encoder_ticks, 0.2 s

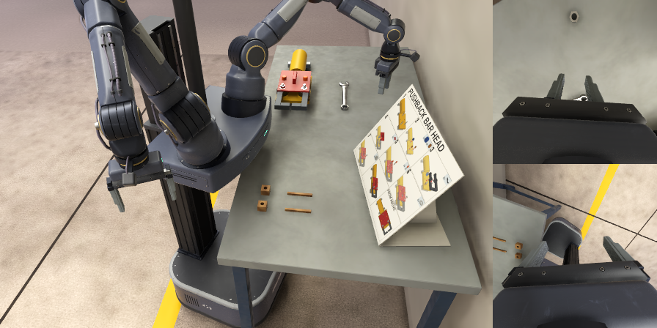R joints 26 -27 -35 126 -29 61 0, 98 -450 1075, 0 0 -100, -76 -65 0, 110. L joints 51 46 34 75 -48 63 -17, 490 490 932, 0 0 -100, -19 -98 0, 40. Torso joints 591. Base. Camera 613 -903 1712, -36 67 -65, 90 42 -7
2343,1740,1645,3482,1720,2744,2045,110,2632,2573,2435,2898,1506,2765,1851,40,591,0,0,2048

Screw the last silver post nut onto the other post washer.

2343,1740,1645,3482,1721,2744,2045,110,2604,2599,2418,2858,1510,2773,1901,40,591,0,0,2048
